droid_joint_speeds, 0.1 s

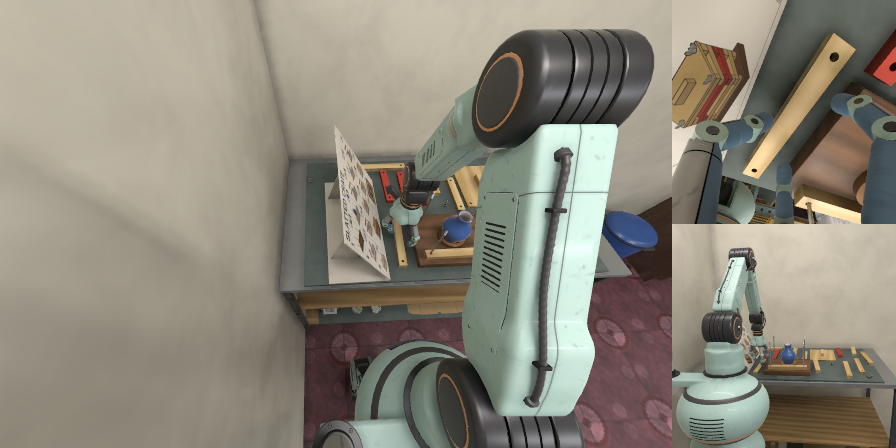R joints 3 36 115 1 24 90, 442 -23 56, 0 0 -100, -5 -100 0, 75, tips 0 -21 146, 50 29 147, -50 29 147. Torso joints 319. Base. Camera 39 206 737, 54 -3 -84, -5 -100 0

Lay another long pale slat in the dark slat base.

[0.00, 0.01, -0.01, 0.00, 0.01, 0.00, 0.47, 0.000, 0.000, 0.000, 0.000, 0.000, 0.000, 0.000, 0.000, 0.000, 0.000, 0.000, 0.000, 0.00]
